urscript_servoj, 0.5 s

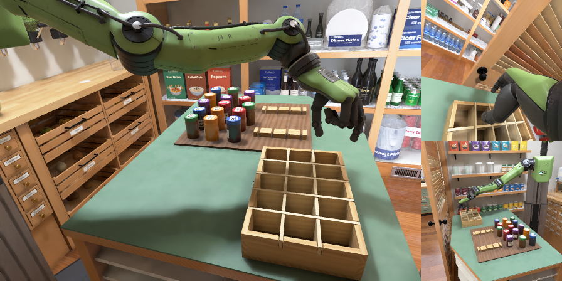R joints 33 50 46 -71 65, 448 -724 1038, -5 -12 -99, -1 -99 12, 35, tips 15 12 125, 15 81 126, 6 43 75, -10 40 66. Torso joints 863. Base. Camera -71 -881 1293, 62 63 -46, 68 -73 -8
servoj([0.5703, 0.8739, 0.8053, -1.2455, 1.1276])
rq_move(163)
set_thumb([0.015, 0.012, 0.125])
set_index([0.015, 0.081, 0.126])
set_middle([0.006, 0.043, 0.075])
set_ring([-0.010, 0.040, 0.066])
set_torso([0.863])
set_base([0.000, 0.000, 0.0000])

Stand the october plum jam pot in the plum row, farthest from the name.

servoj([0.5886, 0.8375, 0.8286, -1.2497, 1.0410])
set_thumb([0.015, 0.013, 0.125])
set_middle([0.006, 0.044, 0.075])
set_base([0.000, 0.000, 0.0008])
